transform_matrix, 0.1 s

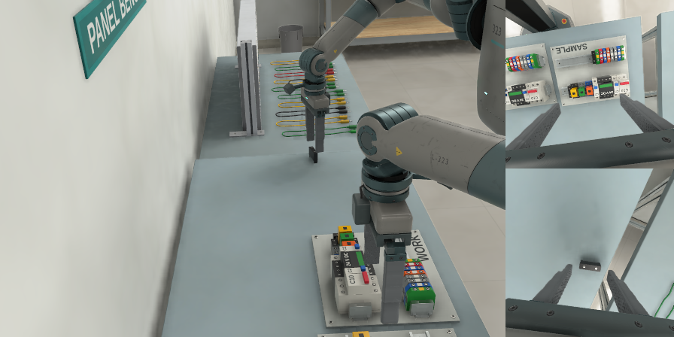R 339 -619 60, 0 0 -100, 6 -100 0, 76. L 483 273 247, 0 0 -100, 17 98 0, 128. Base. Camera 766 928 834, -13 -87 -47, -98 18 -6
right matrix: 0.998 0.058 0.001 0.339 0.058 -0.998 -0.001 -0.619 0.001 0.001 -1.000 0.060; gripper: 0.076
left matrix: -0.985 0.175 0.004 0.483 0.175 0.985 -0.001 0.273 -0.004 0.000 -1.000 0.247; gripper: 0.128
base: 0.000 0.000 0.000

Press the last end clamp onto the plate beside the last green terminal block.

right matrix: 0.998 0.058 0.001 0.339 0.058 -0.998 -0.001 -0.619 0.001 0.001 -1.000 0.037
left matrix: -0.985 0.175 0.004 0.484 0.175 0.985 -0.002 0.273 -0.004 -0.002 -1.000 0.247
